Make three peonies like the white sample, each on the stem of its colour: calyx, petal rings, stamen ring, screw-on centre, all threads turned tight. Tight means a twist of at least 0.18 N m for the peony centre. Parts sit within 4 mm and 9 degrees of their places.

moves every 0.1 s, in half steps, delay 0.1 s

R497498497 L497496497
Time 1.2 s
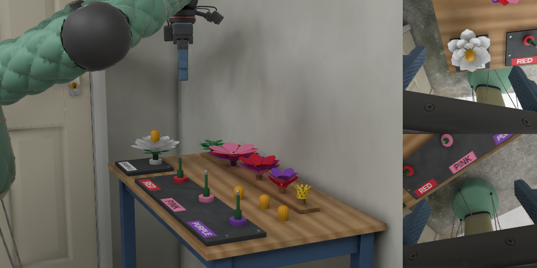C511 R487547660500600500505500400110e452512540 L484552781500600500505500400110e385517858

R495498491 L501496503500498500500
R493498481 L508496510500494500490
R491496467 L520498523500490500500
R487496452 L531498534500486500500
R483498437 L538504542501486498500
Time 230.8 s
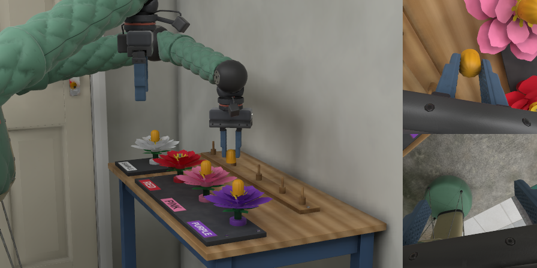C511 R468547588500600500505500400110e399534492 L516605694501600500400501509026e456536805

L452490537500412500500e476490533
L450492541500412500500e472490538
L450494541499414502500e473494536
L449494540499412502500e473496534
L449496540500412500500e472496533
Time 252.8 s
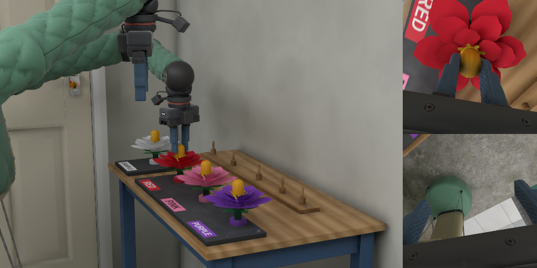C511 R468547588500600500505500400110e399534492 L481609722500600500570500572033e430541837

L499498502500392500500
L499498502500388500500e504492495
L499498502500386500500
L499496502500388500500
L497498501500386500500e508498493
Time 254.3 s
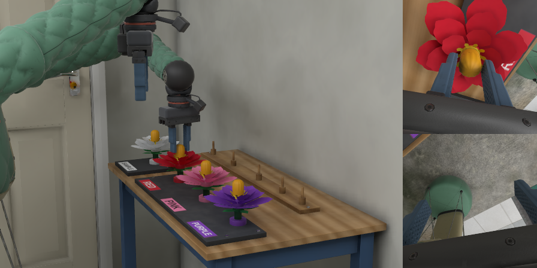C511 R468547588500600500505500400110e399533492 L481609723500600500421500439033e430535836

L497496501500388500500e505494494
L499496502500388500500
L499498502500386500500e507496494
L497498501498386499500e505492494
L497498501498398499484
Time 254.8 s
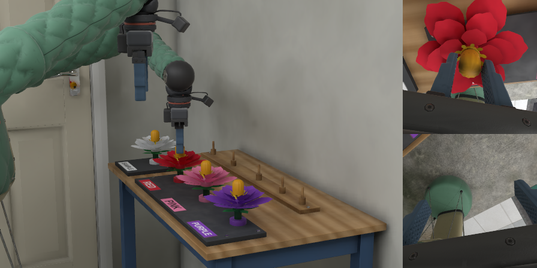C511 R468546588500600500505500400110e399534492 L481609722500600500513500401033e430533836

L497498503500470500500
L499498502500558500500e506508496
L499498502500604500500
L499498502500612500500e505508498
L499498502500616500500
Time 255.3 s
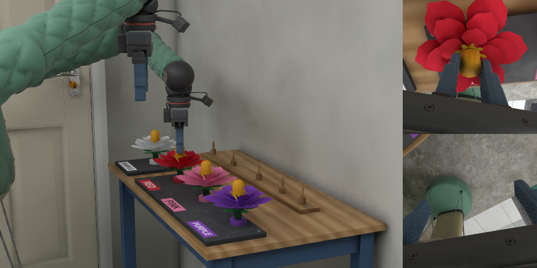C511 R468547588500600500505500400110e399534492 L481609722500600500494500400026e430533836

L499498502500614500500
L499498502500614500500e507514499
L499498502500614500500
L497498501500614500500e505506498
L497498501500612500500
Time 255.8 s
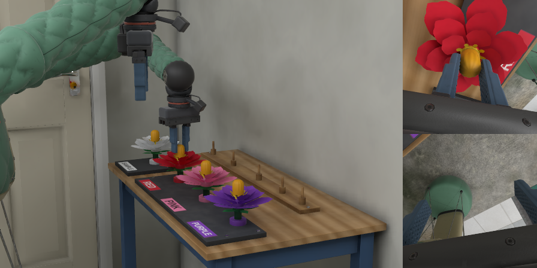C511 R468546588500600500505500400110e399534492 L481609722500600500411500455026e430535836

L497498501500614500500e504508500
L497498501500614500500
L497498501500612500500e504508500
L497498501500612500500
L497498501500614500500e504510500
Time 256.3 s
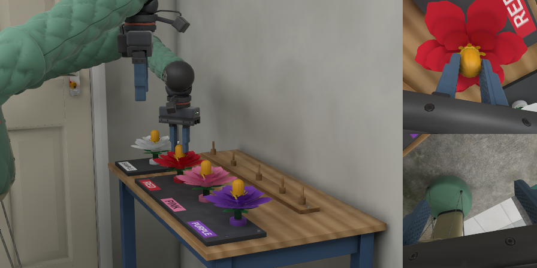C511 R468547588500600500505500400110e399534492 L481609722500600500416500555026e430537836

L497498501500612500500
L497498501500614500500e504508500
L497498503500612500500
L497498503500612500500e506512496
L497498503500614500500
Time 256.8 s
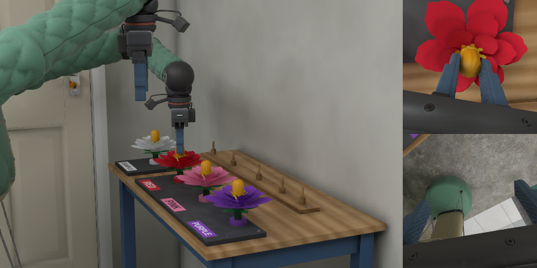C511 R468547588500600500505500400110e399534492 L481609722500600500515500599026e430539837

L497498501500614500500e506508496
L497498503500608500500
L497498503500572500500
L497498503500526500500
L497498503500506500500
